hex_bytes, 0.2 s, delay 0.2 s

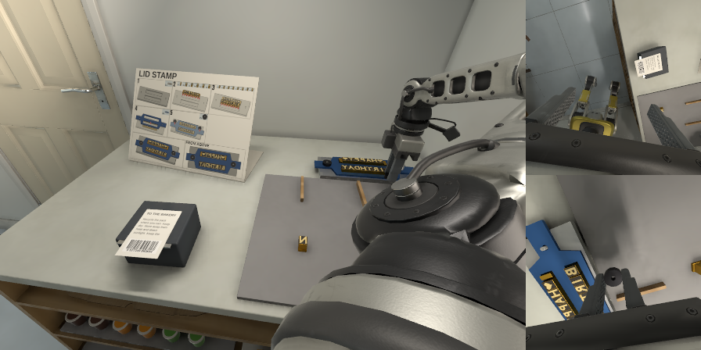R 340 354 510, 0 100 -1, -24 -1 -97, 25. L -271 5 155, 0 100 0, 58 0 82, 110. Base. Head -55 35. Camera 1280, 0 58 82, 100 0 0

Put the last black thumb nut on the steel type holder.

9726F883B7E980940CE1D800800800800800800000800800800800800
